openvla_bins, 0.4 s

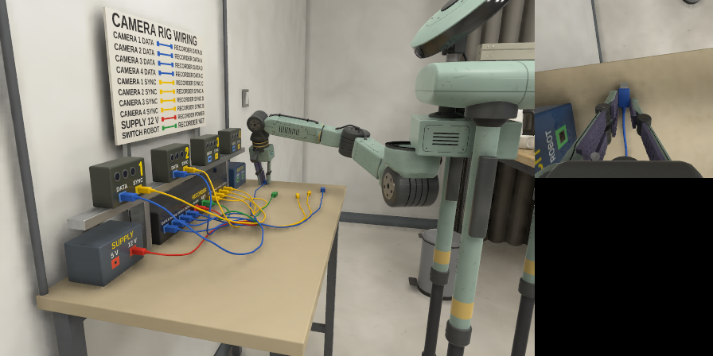R -9 5 1520, 11 88 47, 92 9 -38, 17. Base. Camera 381, 0 -97 -23

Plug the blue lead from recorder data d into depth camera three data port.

129 107 118 128 118 126 1 128 128 128
